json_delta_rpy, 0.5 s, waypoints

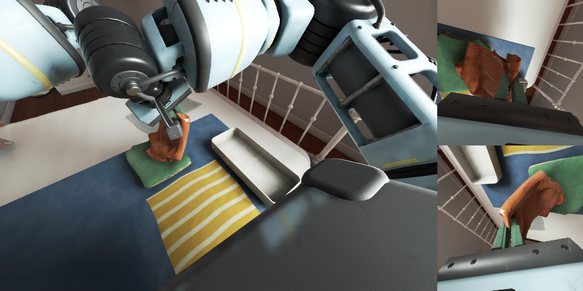R 531 -113 1002, 48 -34 -81, -6 91 -42, 7. L 635 -98 1000, 8 -42 -90, 8 -90 43, 9. Base. Head -31 49. Camera 204 -41 1232, 56 -34 -75, -52 -85 0

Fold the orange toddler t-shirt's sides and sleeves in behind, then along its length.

{"right": {"position": {"x": -5.1, "y": 6.2, "z": 17.8}, "rotation": {"roll": 0.6, "pitch": 0.4, "yaw": 0.0}, "grip": 0.04}, "left": {"position": {"x": -3.9, "y": 5.5, "z": 17.3}, "rotation": {"roll": 0.8, "pitch": 0.3, "yaw": -0.4}, "grip": 0.06}, "base": {"forward": -0.1, "left": 0.2, "turn_left": 0.0}, "head": {"pan": 0.1, "tilt": 0.0}}
